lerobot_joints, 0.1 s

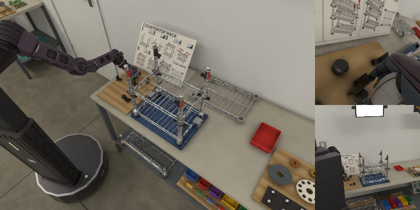R joints 25 22 3 48 -19 -66 87, 470 -458 28, 5 1 -100, -1 -100 -1, 14, tips 13 20 104, 13 58 105, 5 37 62, -8 34 55, -18 33 50. Torso joints 793. Base. Camera -460 -921 934, 61 21 -76, 25 -97 -6
{"j1.pos": 24.7, "j2.pos": 21.7, "j3.pos": 3.4, "j4.pos": 47.9, "j5.pos": -19.0, "j6.pos": -66.4, "j7.pos": 86.6, "grip.pos": 18, "thumb_x.pos": 12.9, "thumb_y.pos": 20.4, "thumb_z.pos": 104.3, "index_x.pos": 12.9, "index_y.pos": 58.2, "index_z.pos": 105.2, "middle_x.pos": 5.2, "middle_y.pos": 36.7, "middle_z.pos": 62.4, "ring_x.pos": -8.3, "ring_y.pos": 34.0, "ring_z.pos": 55.0, "little_x.pos": -17.8, "little_y.pos": 32.5, "little_z.pos": 49.6, "t1.pos": 793.4, "forward.pos": 0.0, "left.pos": 0.0, "turn_left.pos": 0.0}

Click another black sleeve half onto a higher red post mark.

{"j1.pos": 25.3, "j2.pos": 21.5, "j3.pos": 3.2, "j4.pos": 45.6, "j5.pos": -19.6, "j6.pos": -64.8, "j7.pos": 87.4, "grip.pos": 18, "thumb_x.pos": 12.3, "thumb_y.pos": 20.2, "thumb_z.pos": 104.7, "index_x.pos": 12.4, "index_y.pos": 58.7, "index_z.pos": 105.5, "middle_x.pos": 5.1, "middle_y.pos": 36.6, "middle_z.pos": 61.8, "ring_x.pos": -8.4, "ring_y.pos": 33.6, "ring_z.pos": 54.8, "little_x.pos": -17.5, "little_y.pos": 32.6, "little_z.pos": 48.8, "t1.pos": 793.4, "forward.pos": 0.1, "left.pos": 0.2, "turn_left.pos": 0.0}
